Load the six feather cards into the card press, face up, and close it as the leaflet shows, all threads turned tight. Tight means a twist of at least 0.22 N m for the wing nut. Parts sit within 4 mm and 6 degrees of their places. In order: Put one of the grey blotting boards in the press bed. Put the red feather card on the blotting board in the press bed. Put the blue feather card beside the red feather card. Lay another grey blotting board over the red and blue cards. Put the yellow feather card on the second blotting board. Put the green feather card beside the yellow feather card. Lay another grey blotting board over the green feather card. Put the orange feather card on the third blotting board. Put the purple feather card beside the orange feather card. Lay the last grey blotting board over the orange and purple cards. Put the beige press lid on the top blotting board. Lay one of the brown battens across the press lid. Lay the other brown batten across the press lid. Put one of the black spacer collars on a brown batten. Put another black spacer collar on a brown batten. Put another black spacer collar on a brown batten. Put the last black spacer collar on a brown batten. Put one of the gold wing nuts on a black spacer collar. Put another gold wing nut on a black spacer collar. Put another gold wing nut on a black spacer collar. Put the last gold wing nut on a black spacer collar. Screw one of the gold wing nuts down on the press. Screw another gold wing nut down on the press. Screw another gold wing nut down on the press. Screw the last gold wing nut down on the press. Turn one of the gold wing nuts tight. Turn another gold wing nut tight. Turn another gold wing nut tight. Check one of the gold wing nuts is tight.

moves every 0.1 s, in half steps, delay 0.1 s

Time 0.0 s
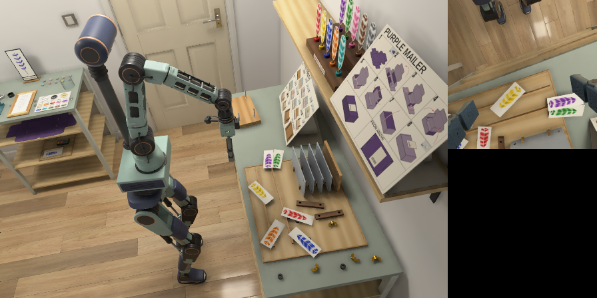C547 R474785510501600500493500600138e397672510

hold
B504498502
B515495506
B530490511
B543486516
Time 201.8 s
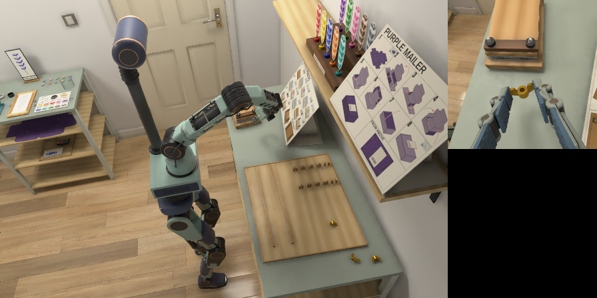C547 R507817592474581553585493552037e487704497

R471490627518502515500
R471490629518502513500
R473492630518502513500e530564550
R473492626518502513500
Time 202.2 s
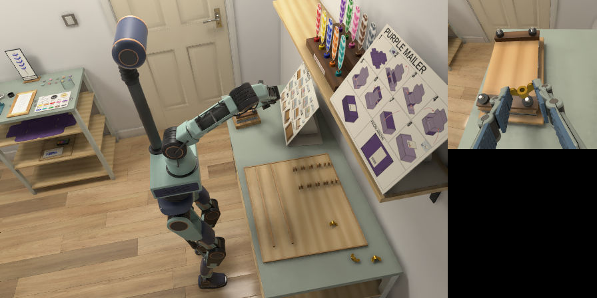C547 R501815621466570563586496551037e494714509

R473496624518502513500
R473502626518502515500
R474512620518502513500
R479524596515502510500
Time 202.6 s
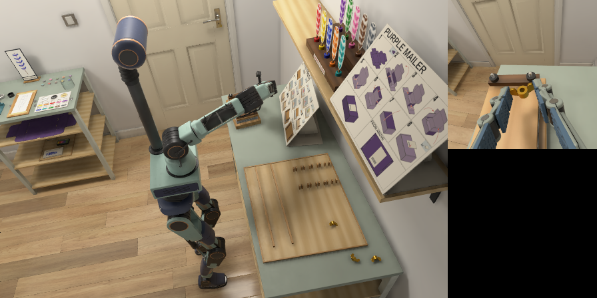C547 R494814648459557571586499550037e498729523

R487530567511502508500
R495520534
hold
hold
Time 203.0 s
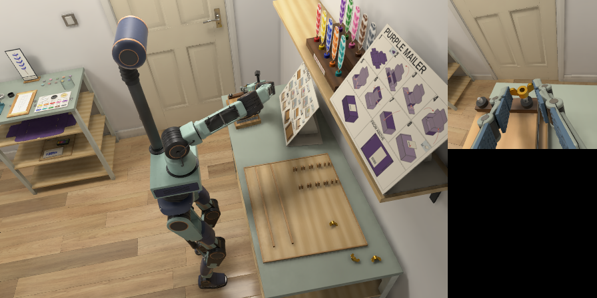C547 R491819661457550575587500550037e498743534

hold
hold
hold
R500506498500502500500
R501510496500504498500
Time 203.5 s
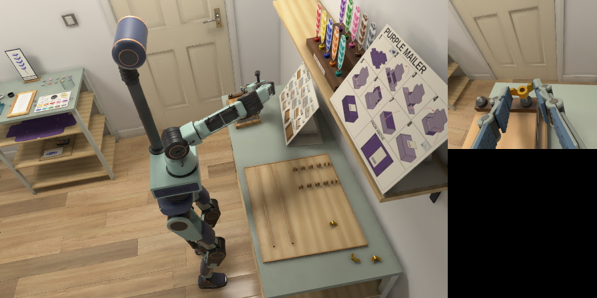C547 R492819660458550575587500549037e498743533

R501510496500504498500
R500508498
R500506500
R500504502
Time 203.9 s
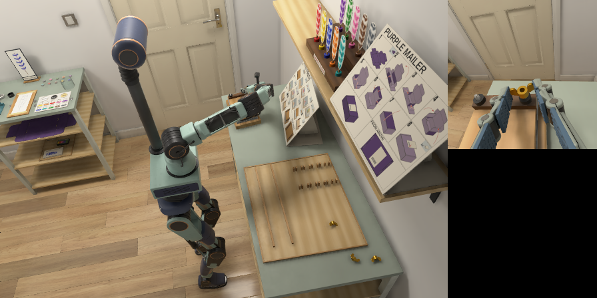C547 R492821660460551576588499547037e499743532

R497502504
R495504505
R496506503
R500504500
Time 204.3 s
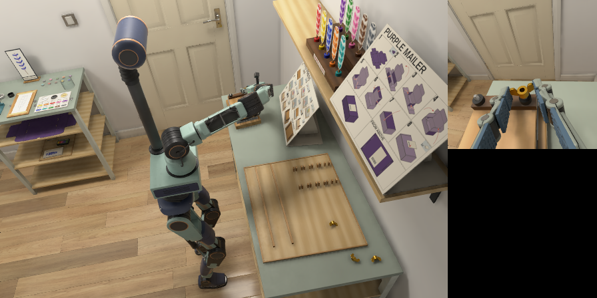C547 R491822660460551576588499548037e499744533

R502506500
R502506498
hold
hold
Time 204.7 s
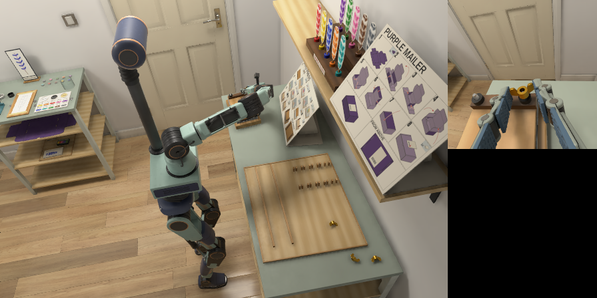C547 R491823660459550576588499548037e499745533

R502504498498500500515
hold
hold
R498500500500500500500
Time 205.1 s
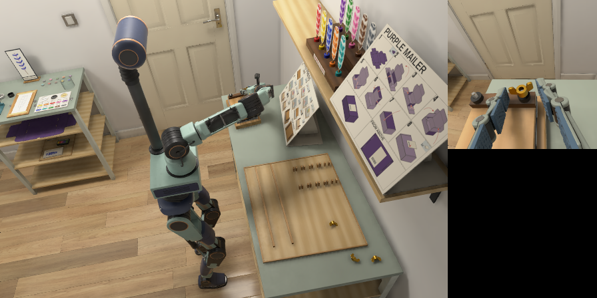C547 R492823660459551576588499548052e499745533

hold
R500500500
hold
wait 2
R503476494
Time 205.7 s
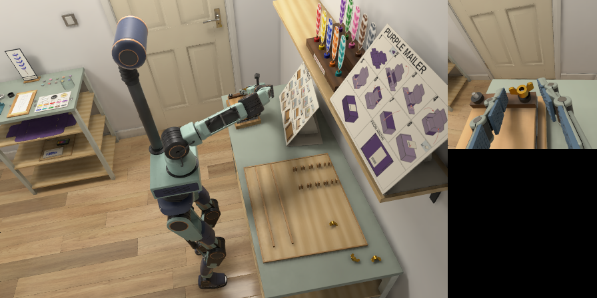C547 R492823660459551576588499548052e499745533

R506450489
R506438489
R503444494
R502466500
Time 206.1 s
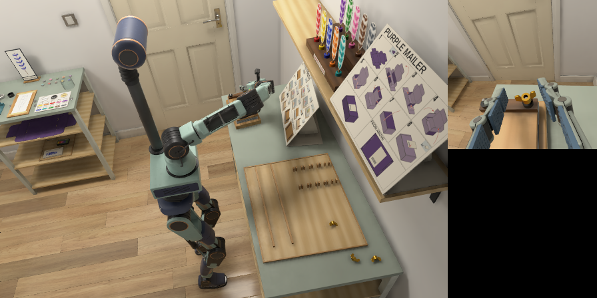C547 R493813658460551576588499547052e498738530

R500490500
R500500500
hold
hold
B499498500
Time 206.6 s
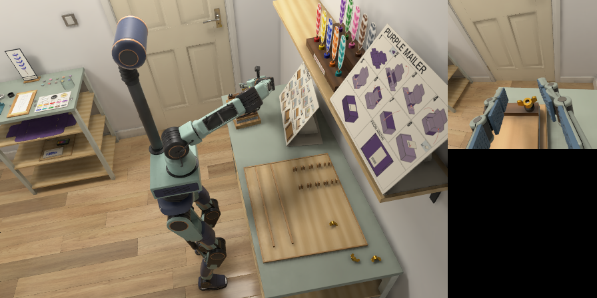C547 R493810658459551576588499548052e498735530

B499494500
B500489500
B501484500
B500479500
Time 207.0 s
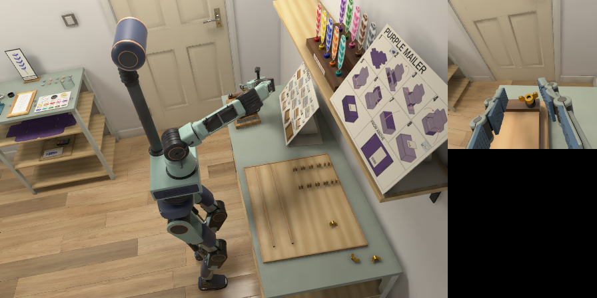C547 R493810655459551576588499548052e498735527

B500476500
B500472500
B500470501
B500467501
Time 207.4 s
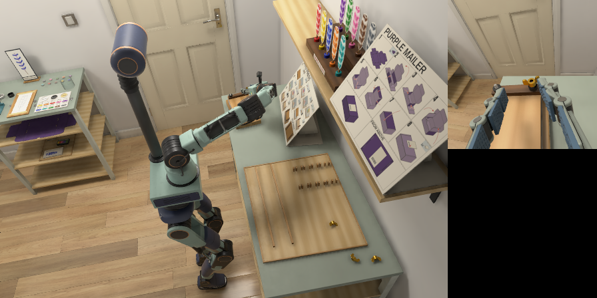C547 R495810644459551576588499548052e500735517

B500465500
B500464500
B500463500
B500463500
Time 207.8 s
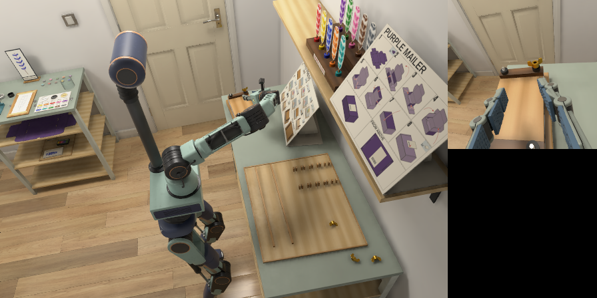C547 R497810629459551576588499548052e502735502

B500464500
B500465501
B500466501
B500469500
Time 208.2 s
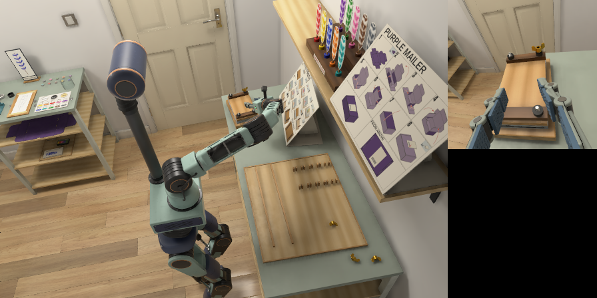C547 R499810613459550576588499548052e505735487

B500471500
B500474500
B500477500
B500482500
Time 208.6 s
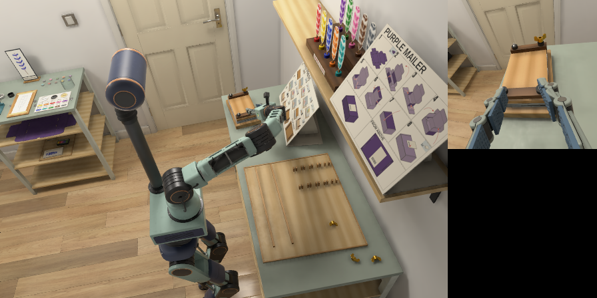C547 R501810601459550576588499548052e507735474

B500487500
B500491500
B500495500
hold
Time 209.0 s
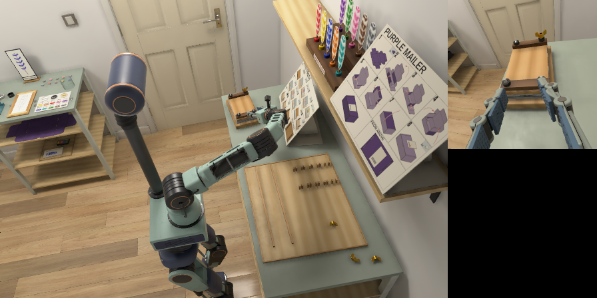C547 R502810595459550576588499548052e508735467

hold
hold
hold
R503500494
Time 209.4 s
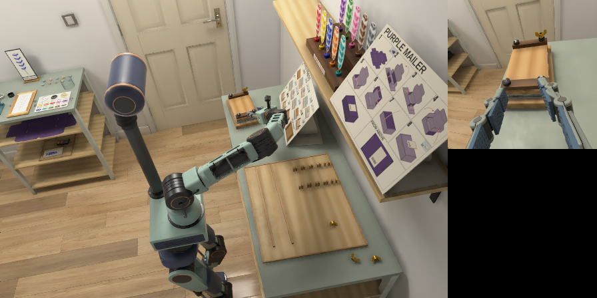C547 R502810595459551576588499548052e508735467

R517504466492504503500
R534508432483508506500
R548510404479512507500
R551514392477512509500
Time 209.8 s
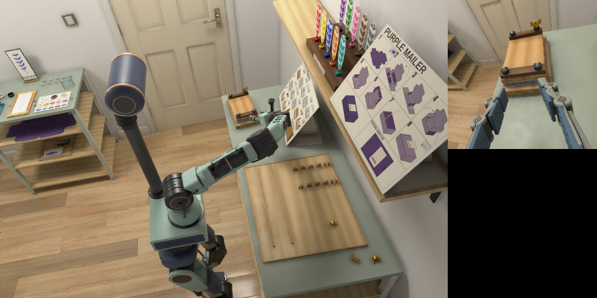C547 R507811585461556573590505544052e508731463

R554516388474514511500
R554516386474516511500
R554516384475516509500e490462456
R556514387475514507500e489466462
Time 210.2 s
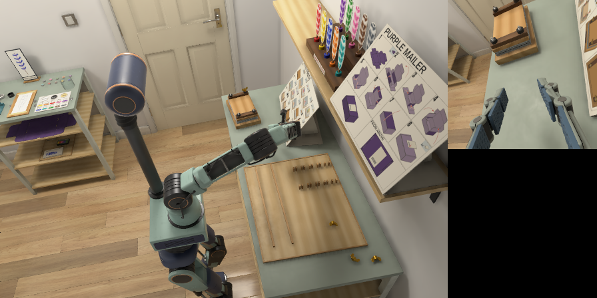C547 R519814560465565567593519531052e506720452

R556514387475516507500e486468470
R554516386473516506500e485470474
R554516388475516507500
R556514389475518507500
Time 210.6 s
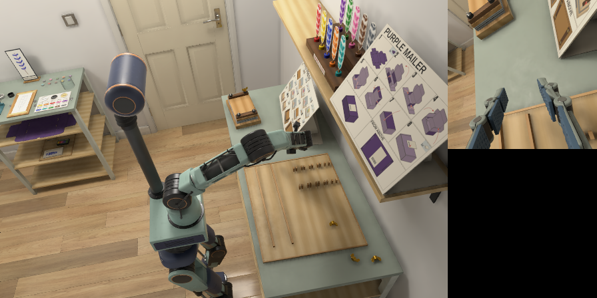C547 R531818535469576558595528514052e504713444

R556514387475520505500
R554514388477520503500
R554514388477520503500
R553514390477520503500
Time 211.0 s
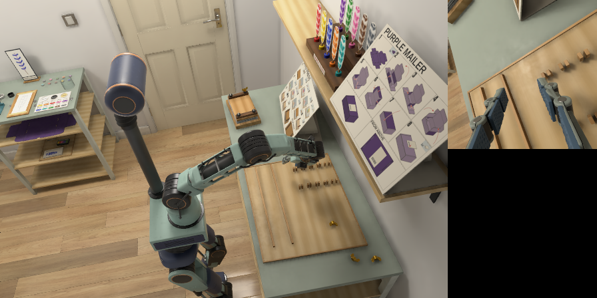C547 R543821510475584549595532494052e501709440

R555514391477520503500e500502484
R554514388478520501500e504506482
R556516387478522501500
R554514388480522499503
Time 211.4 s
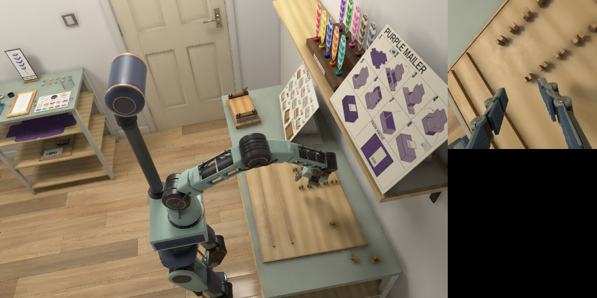C547 R555824485480590538591531474052e501709436

R554514386478522499500
R554514388478522499500
R555514391480524497500
R556514387480524497500
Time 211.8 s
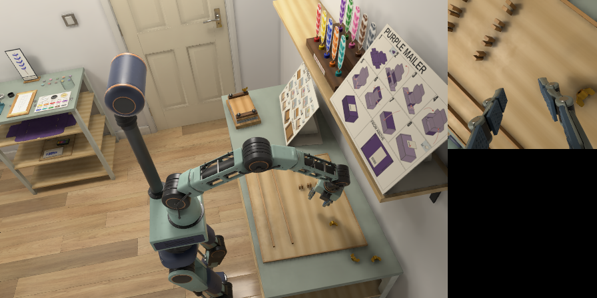C547 R567827460486595526585525454055e503712433

R554514386480524495500e515526478
R553514390480524495500
R554514386480524495500
R556516389483522494500
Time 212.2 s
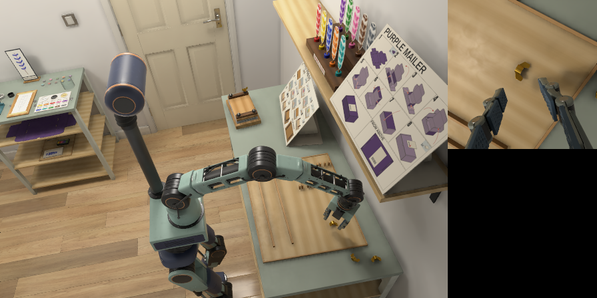C547 R579829435492599515575516436055e507718429

R555514391483524492500
R553514390483524492500
R545510409485520492500
R531508436491514495500
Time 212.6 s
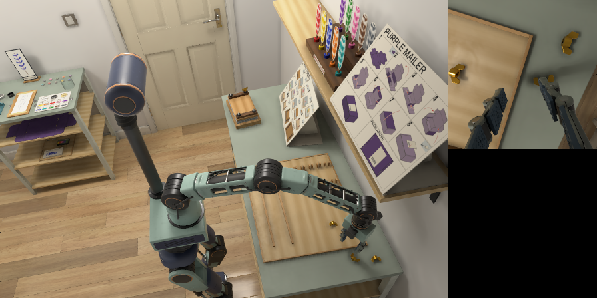C547 R591832411498600503563504423055e511729424

R517504468494506497500
R505502491
R502500502498500498500
hold
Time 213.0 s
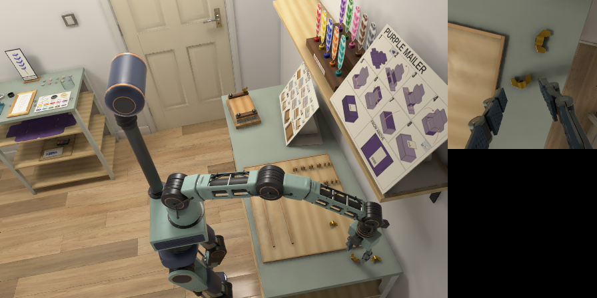C547 R594833404500600500560500420055e512735422

hold
R500524502500504500500
R500546502500506500500
R500552502500504500500
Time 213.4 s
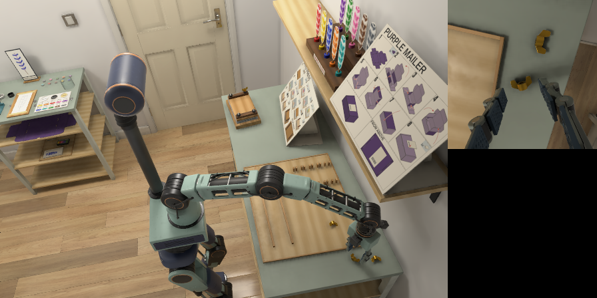C547 R594837405500600500558500419055e513735422

R500544502500504500500
R498526500
R500510500
hold
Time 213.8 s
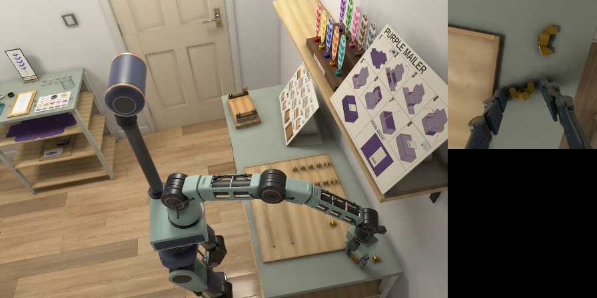C547 R594844405500600500556500417055e514741422

R500500500500500498469
hold
hold
hold
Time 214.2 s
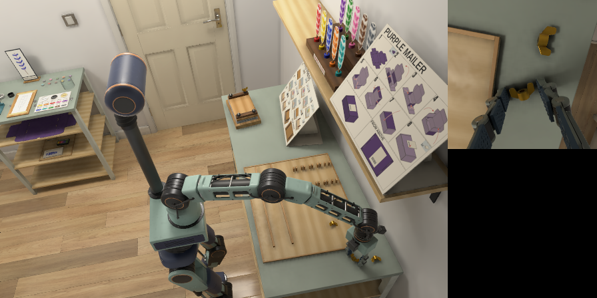C547 R594844405501600500556499417043e514740422

hold
hold
hold
hold
R494466513504498501500
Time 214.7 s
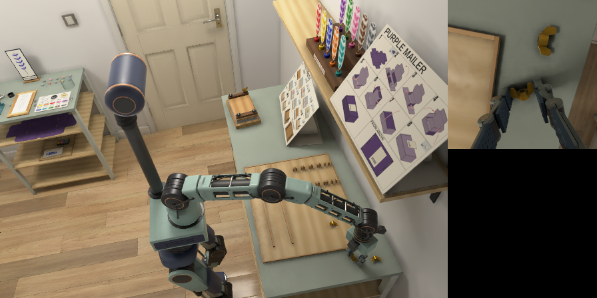C547 R594844405501600500556499417037e514740422

R483434532508496499500
R467434566513494496500
R450460598517492494500e458400510
R442474615519492493500
